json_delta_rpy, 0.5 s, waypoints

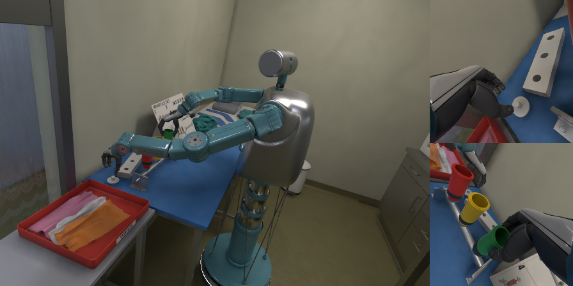R 532 107 180, 2 -1 -100, 90 45 1, 41, tips 15 16 124, 21 74 125, 4 70 125. L 647 402 78, 10 -4 -99, -94 33 -10, 41, tips 15 -19 124, 21 -75 125, 4 -75 125. Base. Camera 3 1214 724, 22 -88 -41, -93 -31 17

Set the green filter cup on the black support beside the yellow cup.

{"right": {"position": {"x": 0.1, "y": 0.0, "z": -6.8}, "rotation": {"roll": 0.2, "pitch": -0.2, "yaw": 0.0}, "grip": 0.28, "thumb": {"thumb_x": 0.8, "thumb_y": 14.7, "thumb_z": -2.2}, "index": {"index_x": -0.6, "index_y": -9.9, "index_z": -1.8}, "middle": {"middle_x": 0.5, "middle_y": -4.8, "middle_z": -1.7}}, "left": {"position": {"x": 0.0, "y": -0.1, "z": -0.1}, "thumb": {"thumb_x": 0.1, "thumb_y": 0.4, "thumb_z": 0.0}, "index": {"index_x": 0.0, "index_y": 0.6, "index_z": 0.2}, "middle": {"middle_x": 0.0, "middle_y": 0.2, "middle_z": 0.3}}, "base": {"forward": -0.3, "left": 0.6, "turn_left": 0.0}}
